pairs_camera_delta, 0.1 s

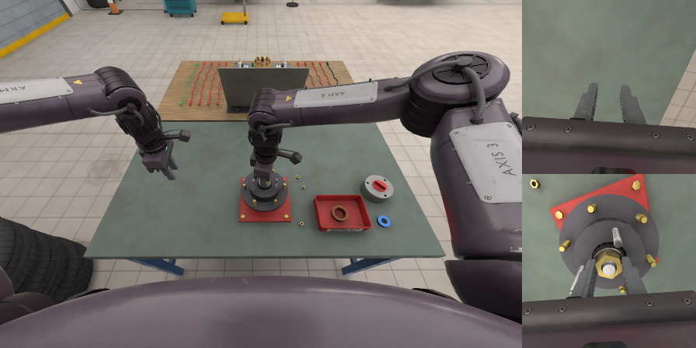R 14 17 639, 0 57 82, -23 80 -55, 33. L -287 -8 603, 0 57 82, 9 82 -57, 30. Base. Head 0 55. Camera 685, 0 -57 -82

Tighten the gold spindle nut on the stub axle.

R: position x=+0 y=+1 z=+0 rotation rx=-0.1 ry=+1.0 rz=+1.1 grip=+15 | L: position x=+0 y=+0 z=+0 | base forward=+0 left=+0 turn_left=+0.0 | head pan=+0.1 tilt=+0.0
